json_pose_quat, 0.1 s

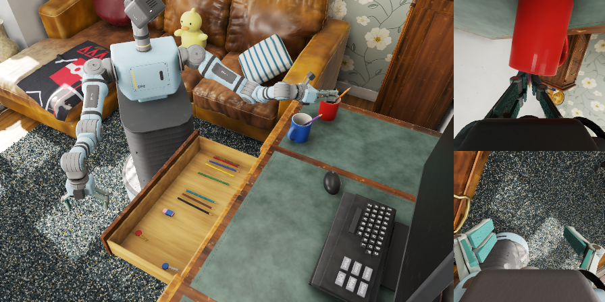R 552 -319 67, 3 -7 -100, -17 -98 7, 120. L 409 698 251, 4 97 -25, -98 -1 -19, 6. Camera 1423 -44 1139, -67 19 -72, 28 96 0
{"right": {"position": [0.552, -0.319, 0.067], "rotation": [0.036, 0.995, -0.086, 0.018], "gripper": 0.120}, "left": {"position": [0.409, 0.698, 0.251], "rotation": [0.483, -0.601, 0.514, 0.376], "gripper": 0.006}}

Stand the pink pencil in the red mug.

{"left": {"gripper": 0.025}}
